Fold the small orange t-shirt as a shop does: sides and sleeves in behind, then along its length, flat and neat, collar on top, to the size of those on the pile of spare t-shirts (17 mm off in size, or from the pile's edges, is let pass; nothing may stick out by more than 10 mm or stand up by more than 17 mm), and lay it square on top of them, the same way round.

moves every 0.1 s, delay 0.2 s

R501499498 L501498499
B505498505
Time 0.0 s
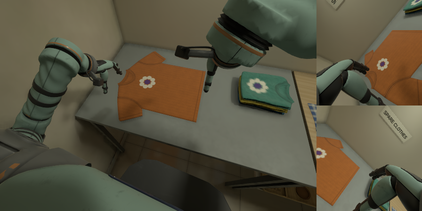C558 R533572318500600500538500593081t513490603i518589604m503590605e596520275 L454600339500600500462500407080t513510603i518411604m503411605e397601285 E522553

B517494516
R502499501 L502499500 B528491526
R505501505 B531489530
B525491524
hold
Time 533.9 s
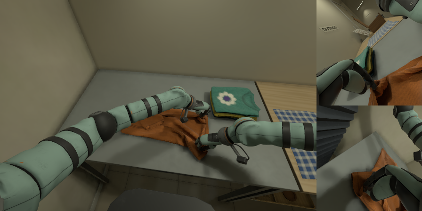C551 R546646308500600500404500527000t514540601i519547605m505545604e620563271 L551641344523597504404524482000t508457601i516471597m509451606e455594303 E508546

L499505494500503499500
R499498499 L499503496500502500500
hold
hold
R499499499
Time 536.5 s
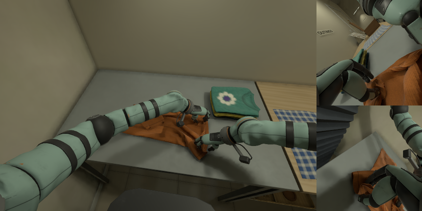C552 R547643308500600500404500527028t513519605i518560605m504560606e621561269 L548642341523597503404523488025t513479604i518442605m504442605e453595303 E508546

R498488499 L497487499
R498491499 L498489499500500501500
R499493499 L499492499
hold
hold
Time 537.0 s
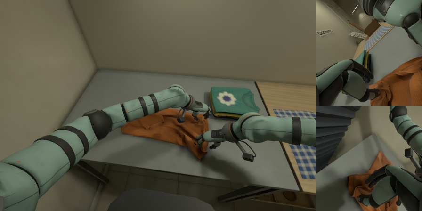C551 R547638308500600500404500527028t513519605i518560605m504560606e622558269 L548637341521598503403521487025t513479604i518442605m504442605e452593305 E508546

hold
R499497499 L496495500500500501500t500501500i500499500m500499500
R499496499 L492492500
R500495498 L487488501499500502500
R501494498 L483485502499501504500t500502500i500499500m500499500
R501493498 L479483502499501505500i500499500e485486510
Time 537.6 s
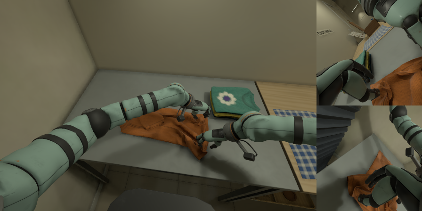C552 R547637308500600500404500527028t513519605i518560605m504560606e623557268 L546635341519598503403519487026t513480604i518441605m504441605e449591306 E508546

R501493497 L476484502499501505500t500502500i500498500m500498500e482486509
R502493497 L474489503499501504500
R502492497 L473494503499501504500t500502500
R502493497 L472498502500502503500t500501500i500499500
R502493497 L471499501500502502500t500502500i500499500m500499500
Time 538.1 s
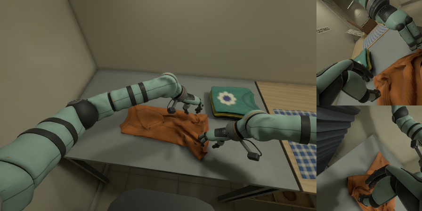C552 R549634307500600500404500527028t513519605i518560605m504560606e624554266 L533628343511599501401511489030t513482604i518439605m504439605e439585310 E508546

R502493496 L470499502499501503500t500501500i500499500
R503494496i500499500m500499500 L470499502499501503500t500502500i500498500m500498500
R503494497 L469499501500502502500
R503494497 L469499501500502502500m500498500
R503494496t500501500 L469500501499501502500t500501500i500499500
